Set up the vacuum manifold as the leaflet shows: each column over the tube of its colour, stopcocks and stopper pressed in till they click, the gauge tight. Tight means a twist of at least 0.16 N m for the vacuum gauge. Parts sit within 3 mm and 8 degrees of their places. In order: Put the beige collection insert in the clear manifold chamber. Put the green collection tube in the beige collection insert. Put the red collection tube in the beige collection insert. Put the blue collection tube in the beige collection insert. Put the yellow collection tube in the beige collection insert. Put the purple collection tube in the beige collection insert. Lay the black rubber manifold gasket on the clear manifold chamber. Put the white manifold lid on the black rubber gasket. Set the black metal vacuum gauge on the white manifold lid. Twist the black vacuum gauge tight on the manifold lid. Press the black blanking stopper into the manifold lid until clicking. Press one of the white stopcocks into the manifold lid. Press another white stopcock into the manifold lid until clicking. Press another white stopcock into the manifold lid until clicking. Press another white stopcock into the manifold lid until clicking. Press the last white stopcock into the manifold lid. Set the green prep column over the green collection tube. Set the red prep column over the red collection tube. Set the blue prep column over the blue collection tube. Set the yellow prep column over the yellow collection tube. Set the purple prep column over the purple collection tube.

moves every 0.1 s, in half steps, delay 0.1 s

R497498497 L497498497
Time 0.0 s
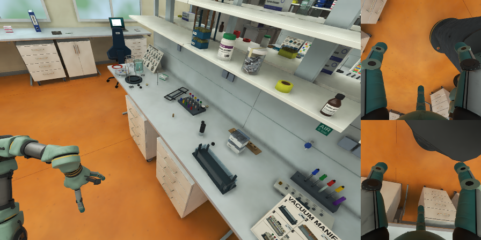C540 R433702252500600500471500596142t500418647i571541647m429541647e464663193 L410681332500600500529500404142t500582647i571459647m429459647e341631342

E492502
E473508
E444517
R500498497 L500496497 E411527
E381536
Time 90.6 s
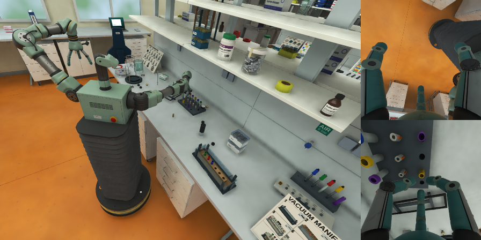C540 R532722608502600504400503492027t500479646i519511646m481511646e511659537 L321632552500600500600500491142t500582647i571459647m429459647e285583492

hold
hold
R497508496
R497526496500498500500
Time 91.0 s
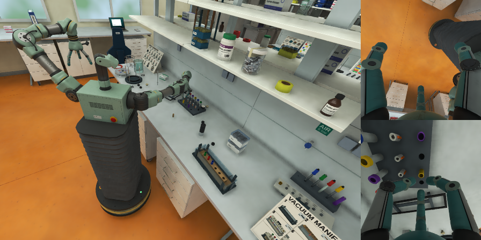C540 R532722608502600504400503492027t500479646i519511646m481511646e511659537 L321632552500600500600500491142t500582647i571459647m429459647e285583492

R497538496
R497540496t500501500i499499500
R499536497t500502499i497499499m502499499
R498536495t500501500i499500500m500500501
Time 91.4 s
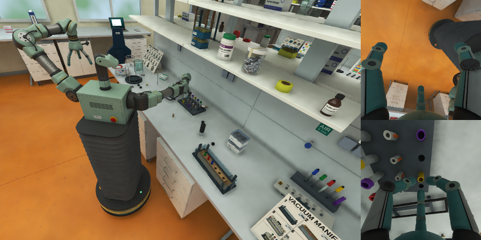C540 R532729608502600504400503491025t500480646i518510646m482511646e510663538 L321632552500600500600500491142t500582647i571459647m429459647e285583492

R498530495t500501499i498499499m502499499
R497522496t500505498i494496497m506496497
R497512496t500499500i500499500m501499500
Rt500502500i497498499m503498499
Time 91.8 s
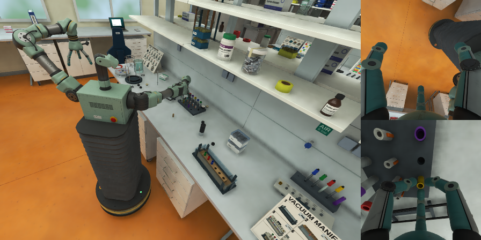C540 R532734608502600504400503491017t500483645i514508645m485508645e509666538 L321632552500600500600500491142t500582647i571459647m429459647e285583492

Rt500505498i494497497m507496497
Rt500498501i502502501m498501501
Rt500501502i500500503m500500503
Rt500499501i501500501m499501501
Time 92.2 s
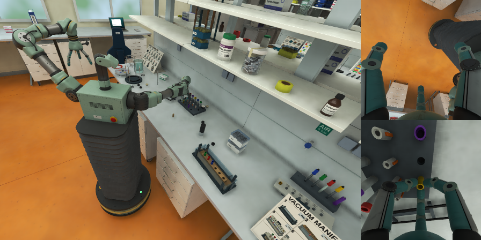C540 R532735608502600504400503491018t500482646i514508646m485508646e509666538 L321632552500600500600500491142t500582647i571459647m429459647e285583492

Rt500506498i493496497m507496497
Rt500500501i500500501m500500501
Rt500499501i502502501m498501501
Rt500502499i498499499m502499499
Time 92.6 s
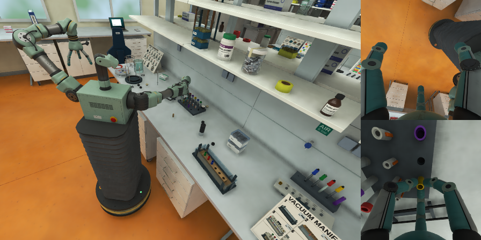C540 R532735608502600504400503491015t500484647i513508646m487508646e509666538 L321632552500600500600500491142t500582647i571459647m429459647e285583492

Rt500508496i491495495m509495495
Rt500510496i488493494m512493494
hold
hold
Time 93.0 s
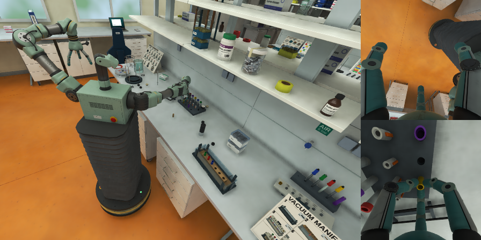C540 R532735608502600504400503491010t500486646i510507645m489507645e509666538 L321632552500600500600500491142t500582647i571459647m429459647e285583492

Ri491494495m509494495
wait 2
R497480496
R497462496
R498436495
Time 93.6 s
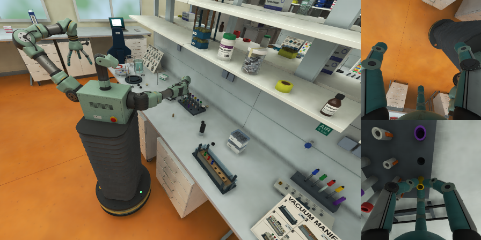C540 R532733608502600504400503491010t500486646i510507645m489506645e510664538 L321632552500600500600500491142t500582647i571459647m429459647e285583492

R499422488
R503422462500506500500
R506432427500512500500
R511450394500518500500
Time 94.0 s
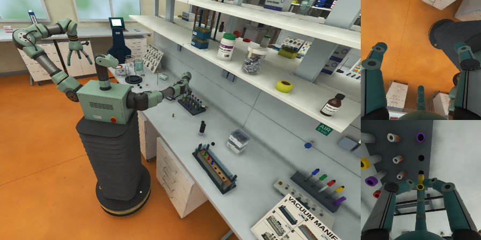C540 R532721605503600504400503493010t500486646i510507645m489506645e518657530 L321632553500600500600500491142t500582647i571459647m429459647e285583492

R515464374499520502500
R517476359499522502500
R517482350499524502500
R519488347499524502500
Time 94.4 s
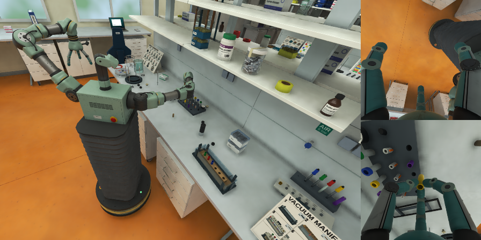C540 R535715583503600504400503505010t500486646i510507645m489506645e533655506 L321632552500600500600500491142t500582647i571459647m429459647e285583492

R521490343499526502500i492493495
R522490341499526502500
R522490340499526502500
R524490341497526501500
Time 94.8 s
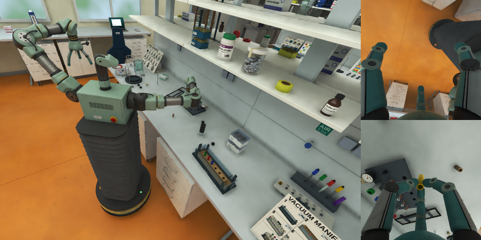C540 R539714556504600504402503521010t500486646i511506645m489506645e540655479 L321632552500600500600500491142t500582647i571459647m429459647e285583492

R528490342497526501500
R530490343497526501500
R531490344499526502500
R531490344499526502500e471502359
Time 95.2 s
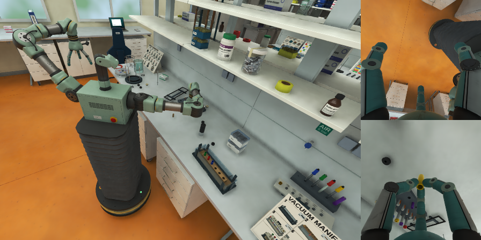C540 R544712528504600503407502536010t500486646i511506645m489506645e538655453 L321632552500600500600500491142t500582647i571459647m429459647e285583492

R533490345499526502500e459502364
R535490346499526502500e451504372
R539490348498526499500e445498380
R541490347498526499500e439494388
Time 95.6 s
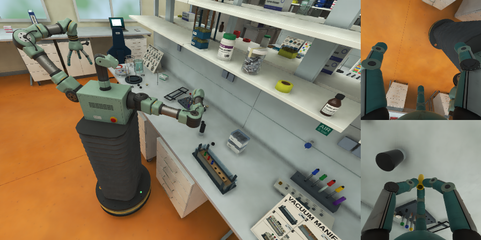C540 R551711501503600502414501551010t500486646i511506645m489506645e530655429 L321632552500600500600500491142t500582647i571459647m429459647e285583493

R541490347498526499500e436492398
R543490347499526502500e436490409
R545490348500526500500e438490421
R549490348498526499500e443484434
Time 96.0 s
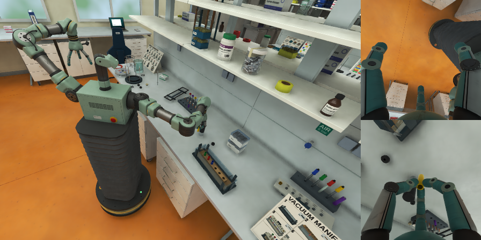C540 R559710474503600502423502564010t500486646i511506645m489506645e518654412 L321632552500600500600500491142t500582647i571459647m429459647e285583493

R549490348498526499500t500509495m508494495e446486442
R551492349498524499500e455484456
R552490352500526500500e465488467
R553490355498524499500e477486480
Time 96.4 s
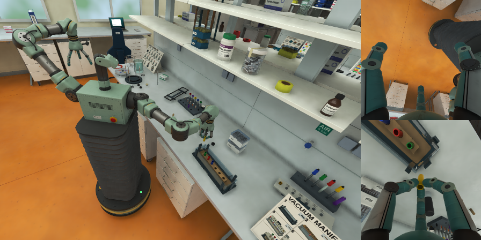C540 R568709448503600501434502575010t500486646i511506645m489506645e510651403 L321632552500600500600500491142t500582647i571459647m429459647e285583493

R554490357498524499500e486490489
R551494363499524497500
R549496372499524497500
R542502387498520499500
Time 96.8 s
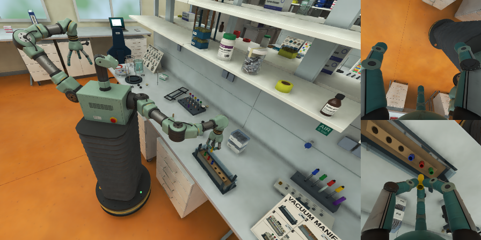C540 R578708423503600500446501584010t500486646i511506645m489506645e509650402 L321631552500600500600500491142t500582647i571459647m429459647e285583493

R536508404498516499500
R522524437498510499500
R511542468
R503548490
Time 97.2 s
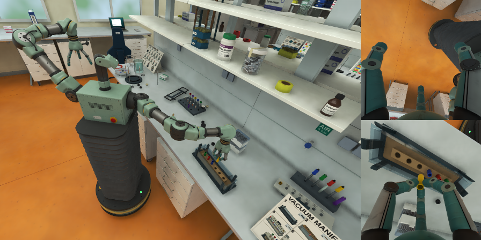C540 R584711407503600500453502589010t500486646i511506645m489506645e512651404 L321632552500600500600500491142t500582647i571459647m429459647e285583493

R499544497
R498528499
Rm507493496
hold
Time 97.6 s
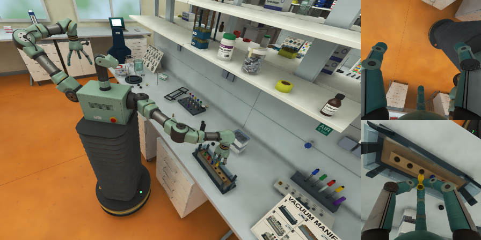C540 R584718407504600499454502589010t500486646i511506645m489506645e512655404 L321632552500600500600500491142t500582647i571459647m429459647e285583493

hold
hold
hold
R497498501
R496498503
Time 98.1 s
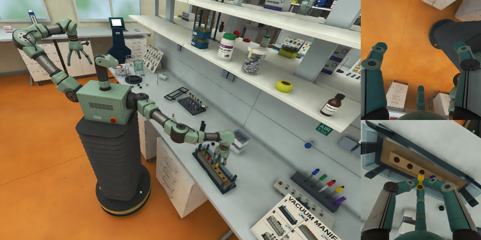C540 R584719407504600499454502589010t500486646i511506645m488506645e512655405 L321632552500600500600500491142t500582647i571459647m429459647e285583493

hold
hold
hold
R497498501502510496500
R496502500503516495500e487520489
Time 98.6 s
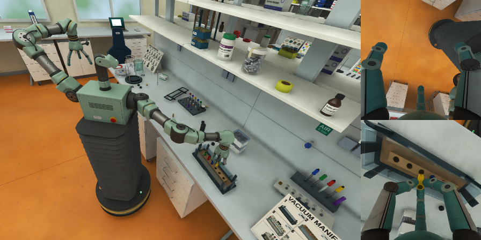C540 R584719407504600499454502589010t500486646i511506645m488506645e511656404 L321632552500600500600500491142t500582647i571459647m429459647e285583493

R496506500
R496510498501508498500i493493496m509494495
R498522499
R498534499
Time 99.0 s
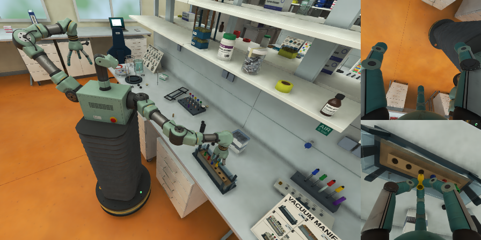C540 R584720407506600500461502592010t500486646i511506645m489506645e510659403 L321632552500600500600500491142t500582647i571459647m429459647e285583493

R497538501
R497534501
R497524501
R498516499
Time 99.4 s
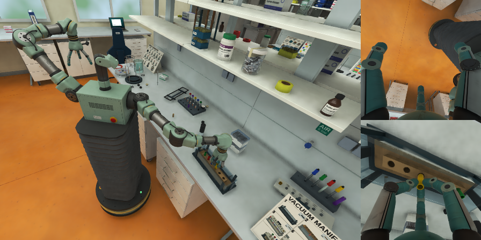C540 R584727407506600500461502592010t500486646i511506645m489506645e510663404 L321632552500600500600500491142t500582647i571459647m429459647e285583493

R498508499
hold
R498498499
hold
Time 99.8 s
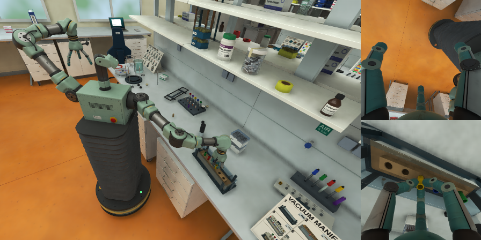C540 R584729407506600500461502592010t500486646i511506645m489506645e510664404 L321632552500600500600500491142t500582647i571459647m429459647e285583493

hold
Rt500505498i496496498m504497498
Rt500501500i499500500m501500500
Rt500498500i501501500m499501500
Rt500497500i502501500m498501500
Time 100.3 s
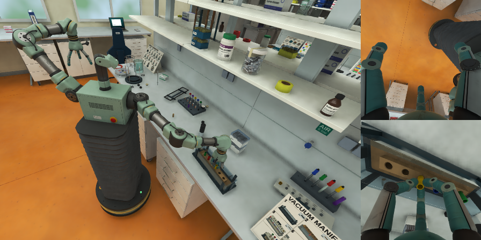C540 R584729407506600500461502592013t500484646i512507646m488507646e510664404 L321632552500600500600500491142t500582647i571459647m429459647e285583493

Rt500496499i503502499m497501499
Ri503502500m497502500
Rt500498500i504502500m496502500
Rt500498501i504502501m496502501
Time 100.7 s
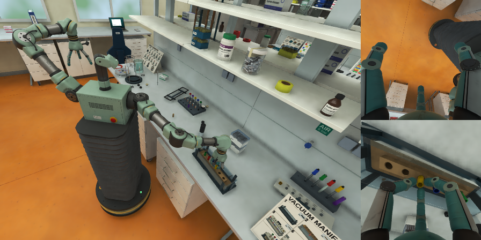C540 R584729407506600500461502592020t500481645i515509646m485509645e510664404 L321632552500600500600500491142t500582647i571459647m429459647e285583493

R498488499
R498474499m498501501
R496452505500498500500
R494428513500496500500i501501500
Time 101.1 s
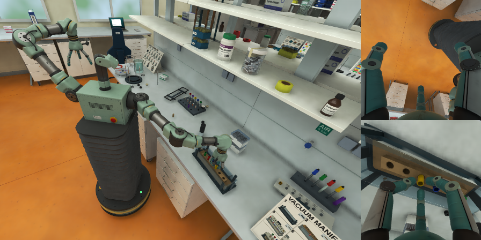C540 R584726407506600500461502592025t500479646i518510646m482510646e510661403 L321632552500600500600500491142t500582647i571459647m429459647e285583493

R490414529500492500500
R487412554500488500500
R480426582500480500500e496456498
R476442604499474502500e502468505
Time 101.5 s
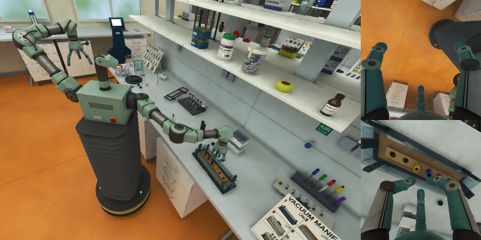C540 R582711415506600500454503589026t500479646i519511646m482510646e510652402 L321632552500600500600500491142t500582647i571459647m429459647e285583493

R472460622499470502500e510482512 Le503498499
R470474634499468502500e518490518
R468482643499466502500e527492527
R467492646499464502500e534498535
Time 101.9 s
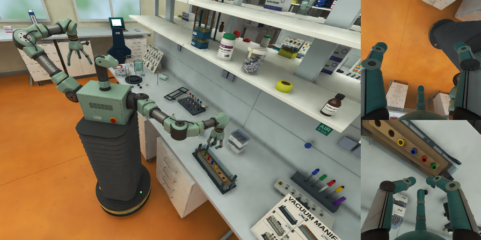C540 R577706438505600500438503579026t500479646i519511646m482510647e512649405 L321631552500600500600500491142t500582647i571459647m429459647e286583493

R466496648499462502500e543502545
R465496650499462502500
R465498650499462502500
R465498650499462502500
